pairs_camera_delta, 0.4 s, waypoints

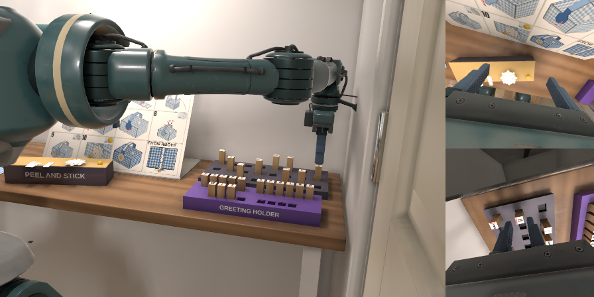R 243 20 991, -3 96 26, -25 25 -94, 28. L -327 -69 1005, -3 97 25, 97 9 -22, 110. Base. Camera 353, 3 -97 -26

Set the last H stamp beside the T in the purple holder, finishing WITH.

R: position x=+0 y=+23 z=+7 rotation rx=+0.2 ry=+0.2 rz=-0.3 | L: position x=+0 y=+0 z=+0
